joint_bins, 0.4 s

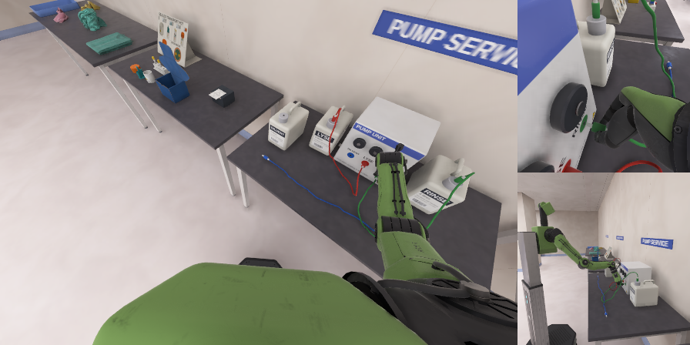R joints 28 29 55 -74 130, 560 -515 94, 56 -2 -83, -58 -73 -37, 5, tips 17 32 124, 15 60 126, 7 44 66, -10 42 59. Torso joints 837. Base. Head 4 58. Camera 119 4 777, 53 4 -85, 7 -100 0

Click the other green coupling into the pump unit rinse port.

132 128 121 131 126 0 128 125 129 127 132 129 128 128 127 128 129 126 128 128 128 128 128 128
